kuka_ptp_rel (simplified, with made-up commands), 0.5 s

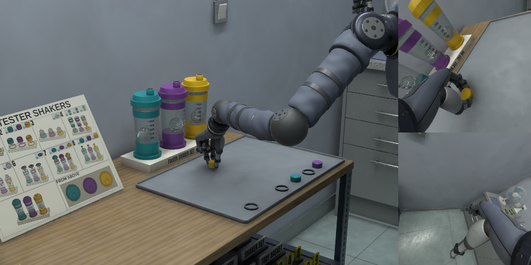R joints 100 19 -71 88 -116 98 -116, 589 -30 449, 0 0 -100, 100 0 0, 96, tips 15 -12 123, 21 106 124, 4 106 125, -13 107 122, -28 104 102. L joints -34 45 30 99 55 -48 -5, 361 557 30, 0 0 -100, -98 -17 0, 22, tips 15 -28 124, 23 -65 125, 5 -65 125, -10 -40 61, -21 -39 55. Torso joints 780. Base. Camera -1439 1007 738, 93 -21 -31, -22 -98 0

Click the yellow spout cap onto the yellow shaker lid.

R: PTP_REL {A1 0.01, A2 -0.08, A3 -0.03, A4 -0.09, A5 -0.02, A6 -0.01, A7 -0.01}
L: PTP_REL {A1 6.22, A2 6.21, A3 -4.49, A4 11.09, A5 -1.46, A6 -9.66, A7 8.60}
L: GRIP(7.9)
L: SET_ring({ring_x 0.1, ring_y -0.4, ring_z -1.5})
L: SET_little({little_x -0.9, little_y -1.5, little_z -3.2})
